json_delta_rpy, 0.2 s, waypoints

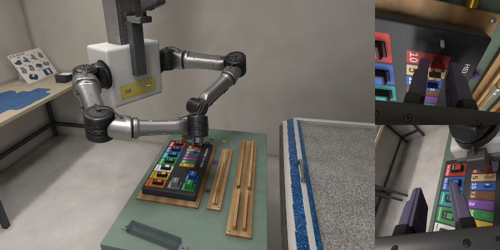R 456 -53 202, -80 41 -43, 58 70 -41, 33. L 410 71 64, 0 0 -100, 86 51 0, 26. Base. Camera 1185 -757 705, -64 63 -44, 71 70 -2

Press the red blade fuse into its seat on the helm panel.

{"right": {"position": {"x": -0.2, "y": 0.0, "z": -0.2}}, "left": {"position": {"x": -0.1, "y": 0.5, "z": -0.9}}}
